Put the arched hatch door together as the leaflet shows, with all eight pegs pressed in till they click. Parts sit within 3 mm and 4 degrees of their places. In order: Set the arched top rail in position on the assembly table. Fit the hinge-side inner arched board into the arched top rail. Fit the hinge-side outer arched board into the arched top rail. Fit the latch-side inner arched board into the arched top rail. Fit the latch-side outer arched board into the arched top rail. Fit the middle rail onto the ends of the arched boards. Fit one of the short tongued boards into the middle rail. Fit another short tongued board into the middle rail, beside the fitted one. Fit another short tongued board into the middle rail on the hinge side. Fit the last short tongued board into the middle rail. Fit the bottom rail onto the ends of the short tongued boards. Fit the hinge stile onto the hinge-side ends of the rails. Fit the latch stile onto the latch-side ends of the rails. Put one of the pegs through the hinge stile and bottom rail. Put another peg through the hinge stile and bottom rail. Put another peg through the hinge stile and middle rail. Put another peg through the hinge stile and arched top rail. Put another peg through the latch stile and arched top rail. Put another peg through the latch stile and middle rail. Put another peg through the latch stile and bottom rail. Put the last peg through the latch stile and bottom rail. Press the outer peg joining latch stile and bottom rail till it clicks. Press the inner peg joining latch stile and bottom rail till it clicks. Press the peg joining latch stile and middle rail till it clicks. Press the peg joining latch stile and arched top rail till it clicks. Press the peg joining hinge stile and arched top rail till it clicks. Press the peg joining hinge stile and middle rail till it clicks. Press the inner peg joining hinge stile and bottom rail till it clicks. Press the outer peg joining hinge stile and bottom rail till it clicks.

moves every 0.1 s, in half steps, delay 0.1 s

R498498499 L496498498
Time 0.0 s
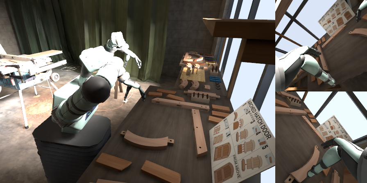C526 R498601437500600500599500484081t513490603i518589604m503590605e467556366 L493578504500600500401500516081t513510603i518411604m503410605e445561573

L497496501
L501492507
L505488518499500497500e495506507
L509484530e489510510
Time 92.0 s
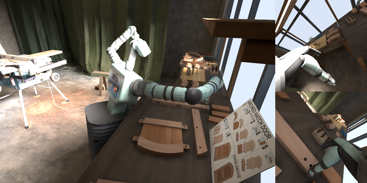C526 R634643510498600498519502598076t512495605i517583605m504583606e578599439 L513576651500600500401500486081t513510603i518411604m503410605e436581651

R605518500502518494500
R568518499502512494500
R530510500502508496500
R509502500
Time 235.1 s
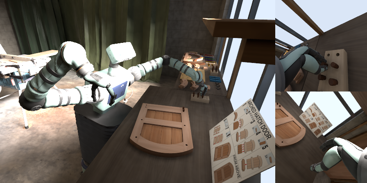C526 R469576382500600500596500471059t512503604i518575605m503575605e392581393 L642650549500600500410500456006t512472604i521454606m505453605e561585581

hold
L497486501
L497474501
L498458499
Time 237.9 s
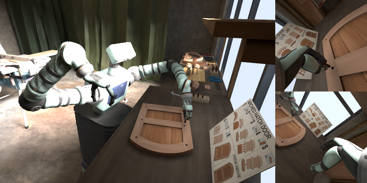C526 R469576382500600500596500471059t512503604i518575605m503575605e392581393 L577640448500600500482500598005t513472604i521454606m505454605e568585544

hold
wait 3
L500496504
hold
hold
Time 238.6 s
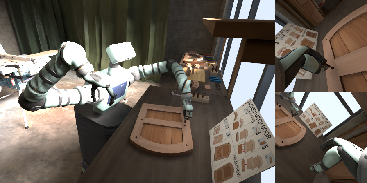C526 R469576382500600500596500471059t512503604i518575605m503575605e392581393 L577640448500600500482500598005t513472604i521454606m505454605e568585544

hold
L501504503502500501500
L501510503504500502500
L501512503504500502500
L501512503504500500500
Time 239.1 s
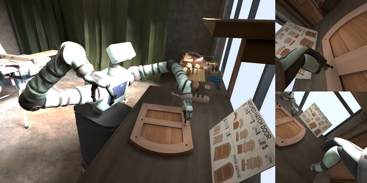C526 R469576382500600500596500471059t512503604i518575605m503575605e392581393 L577642448500600501482499598005t513472604i521454606m505454605e568586543

L499514502e499502487
L499516502
L499520502
L498524504
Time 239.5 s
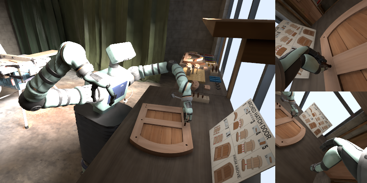C526 R469576382500600500596500471059t512503604i518575605m503575605e392581393 L577646448500600503482497598005t513472604i521454606m505454605e568586542

L498520504
L498512504t501491497i498506498m500502499
Lt500497499i499502499m500501499
Lt500501500i500499500m500499500
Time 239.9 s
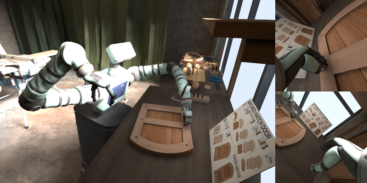C526 R469576382500600500596500471059t512503604i518575605m503575605e392581393 L577650448500600503482497598005t513472604i521454606m505454605e569589541

Lt500502500i500499500m500499500
Lt500502500i500499500m500498500
Lt500502500i500498500m500498500
Lt500505500i500493499m500493500
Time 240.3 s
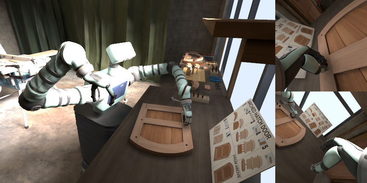C526 R469576382500600500596500471059t512503604i518575605m503575605e392581393 L577650448500600503482497598009t513474604i521452606m505452605e569589541

Lt500506500i499491499m500492500
Lt500503500
Li499497500
hold
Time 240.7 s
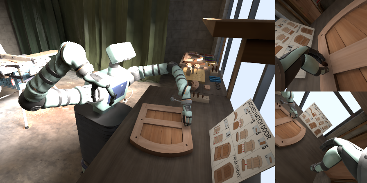C526 R469576382500600500596500471059t512503604i518575605m503575605e392581393 L577651448500600503482497598022t513479605i520444605m506444605e569589541

hold
hold
hold
L500474504500498500500t500501500i500498500m500498500
L506452511500494500500
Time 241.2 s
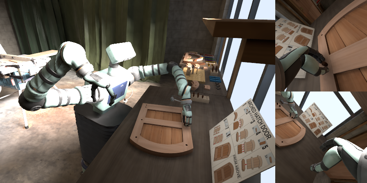C526 R469576382500600500596500471059t512503604i518575605m503575605e392581393 L577650448500600503482497598023t513479605i520443605m506443605e569589541

L523444538500480500500
L542450569499464502500t500501500
L559462591498450499500
L569476607498442499500e485472574
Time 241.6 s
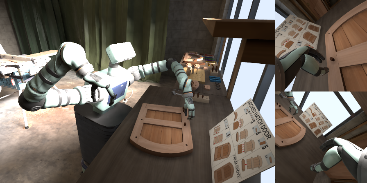C526 R468576382500600500596500471059t512503604i518575605m503575605e392581393 L583640456499600503467497594025t513479604i520442605m506441605e568583549

L571488612500438500500e483478569
L573496613500438500500e484488563
L573498613501438498500
L572500614501436498500
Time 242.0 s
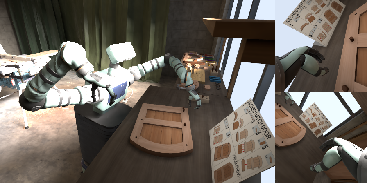C526 R469576382500600500596500471059t512503604i518575605m503575605e392581393 L599637479498600501429498570026t513480604i520442605m506441605e564578566

L573498613501436498500
L573498613501438498500
L571498612503438499500
L571498612503436499500
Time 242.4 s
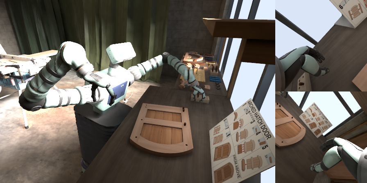C526 R469576382500600500596500471059t512503604i518575605m503575605e392581393 L615638503498600499404499529026t513480604i520442605m506441605e561579577

L573500613501436498500e498500504
L572504610501438498500
L566506603503442499500
L557512588503450497500
